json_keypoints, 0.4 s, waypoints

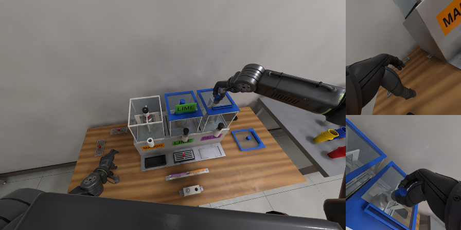R 570 -179 370, 3 -1 -100, 97 26 3, 18, tips 12 23 104, 21 53 105, 5 55 105, -9 36 47, -18 35 43. L 313 344 88, 31 4 -95, -93 -20 -31, 65, tips 13 0 104, 20 -78 105, 5 -78 105, -8 -33 56, -18 -33 50. Base. Head 5 52. Camera 127 6 771, 62 5 -79, 8 -100 0
{"right": {"points": [566.8, -178.5, 489.8, 551.7, -184.3, 369.4, 588.6, -174.3, 370.3], "thumb": [12.5, 22.9, 104.2], "index": [20.5, 52.6, 105.2], "middle": [5.5, 55.0, 104.9], "ring": [-8.8, 35.7, 47.0], "little": [-18.3, 35.0, 43.1]}, "left": {"points": [275.8, 339.9, 201.8, 273.3, 335.9, 74.6, 352.4, 352.9, 101.0], "thumb": [12.8, -0.3, 104.2], "index": [19.6, -78.1, 105.0], "middle": [4.9, -78.1, 105.4], "ring": [-8.4, -33.4, 55.8], "little": [-18.1, -32.5, 49.7]}, "base": [0.0, 0.0, 0.000], "head": [0.079, 0.904]}

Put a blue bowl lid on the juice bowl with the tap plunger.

{"right": {"points": [567.1, -178.5, 490.1, 558.9, -182.3, 369.8, 582.0, -176.0, 370.4], "thumb": [12.9, 37.6, 100.0], "index": [18.9, 44.8, 102.6], "middle": [5.4, 47.6, 102.1], "ring": [-9.0, 35.9, 46.6], "little": [-17.7, 34.2, 43.8]}, "left": {"points": [425.1, 363.6, 223.3, 434.9, 350.2, 97.0, 509.5, 331.7, 133.5], "thumb": [13.0, -0.1, 104.2], "index": [19.5, -78.0, 105.0], "middle": [4.8, -78.7, 105.4], "ring": [-8.4, -33.5, 55.8], "little": [-18.0, -32.7, 49.4]}, "base": [-0.1, -0.1, 0.000]}
